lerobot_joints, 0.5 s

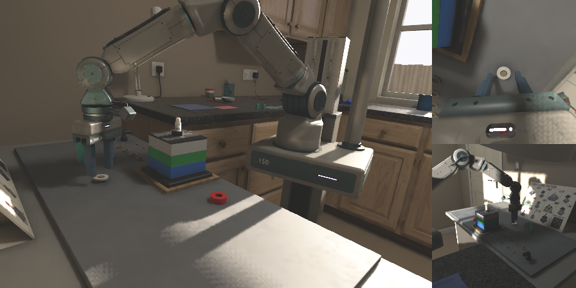R joints 17 51 -23 76 22 56 30, 596 -312 48, 0 0 -100, 96 27 0, 48. Torso joints 475. Camera 965 258 295, -81 -53 -26, -56 83 7
{"j1.pos": 16.7, "j2.pos": 51.5, "j3.pos": -23.2, "j4.pos": 76.3, "j5.pos": 21.8, "j6.pos": 56.4, "j7.pos": 30.2, "grip.pos": 44, "t1.pos": 475.3}

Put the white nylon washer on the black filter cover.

{"j1.pos": 16.9, "j2.pos": 52.8, "j3.pos": -22.7, "j4.pos": 76.6, "j5.pos": 22.2, "j6.pos": 54.7, "j7.pos": 29.9, "grip.pos": 44, "t1.pos": 475.3}
